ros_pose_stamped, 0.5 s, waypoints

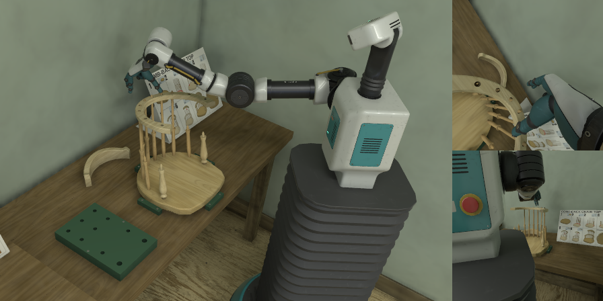R 671 -347 350, -27 -13 -95, 93 -30 -22, 96, tips 15 -12 123, 24 104 125, 6 106 125, -10 40 66, -21 40 59. Base. Camera 559 1177 1244, -11 -79 -60, -99 5 12
pose: {position: {x: 0.6707, y: -0.3468, z: 0.3496}, orientation: {x: -0.794, y: -0.589, z: 0.148, w: 0.030}}
gripper: {position: 0.0960}
thumb: {thumb_x: 0.0150, thumb_y: -0.0120, thumb_z: 0.1230}
index: {index_x: 0.0235, index_y: 0.1036, index_z: 0.1250}
middle: {middle_x: 0.0061, middle_y: 0.1065, middle_z: 0.1255}
ring: {ring_x: -0.0096, ring_y: 0.0404, ring_z: 0.0662}
little: {little_x: -0.0210, little_y: 0.0396, little_z: 0.0592}
base: {forward: 0.0000, left: 0.0000, turn_left: 0.000}

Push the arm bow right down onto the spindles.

pose: {position: {x: 0.6759, y: -0.3425, z: 0.3504}, orientation: {x: -0.691, y: -0.688, z: 0.205, w: -0.081}}
thumb: {thumb_x: 0.0149, thumb_y: -0.0123, thumb_z: 0.1234}
index: {index_x: 0.0236, index_y: 0.1061, index_z: 0.1241}
middle: {middle_x: 0.0060, middle_y: 0.1067, middle_z: 0.1254}
ring: {ring_x: -0.0097, ring_y: 0.0402, ring_z: 0.0655}
little: {little_x: -0.0215, little_y: 0.0395, little_z: 0.0585}
base: {forward: -0.0001, left: -0.0001, turn_left: 0.000}
